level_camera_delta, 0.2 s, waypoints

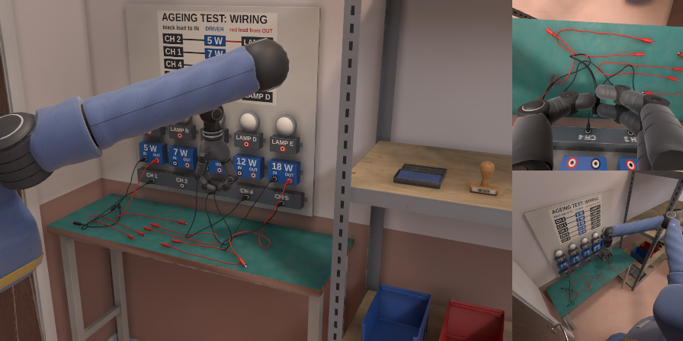R -128 624 1666, 4 100 7, -90 1 44, 1, tips 0 -15 159, 15 6 161, -15 10 161. Base. Camera 817, 0 32 95, 100 0 0

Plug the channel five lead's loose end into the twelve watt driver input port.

R515499545500497501499t500512493i500489494m500490494 B500500500
